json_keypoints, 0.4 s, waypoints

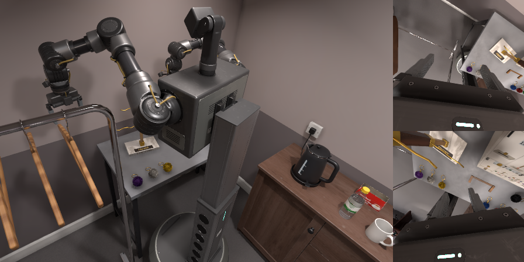R 426 -203 338, -12 22 -97, 36 -90 -25, 46. L 536 338 411, 0 0 -100, 0 -100 0, 110. Base. Camera -407 685 1038, 45 -66 -60, -77 -63 10
{"right": {"points": [439.8, -230.1, 454.3, 414.0, -173.5, 346.5, 437.5, -233.0, 329.9]}, "left": {"points": [535.8, 338.3, 530.9, 535.7, 273.2, 411.0, 535.6, 403.2, 410.9]}, "base": [0.0, 0.0, 0.000]}

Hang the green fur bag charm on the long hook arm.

{"right": {"points": [375.6, -362.2, 377.1, 345.0, -297.6, 275.2, 368.3, -355.3, 253.0]}, "left": {"points": [535.8, 337.4, 531.2, 535.7, 272.4, 411.2, 535.7, 402.4, 411.3]}}
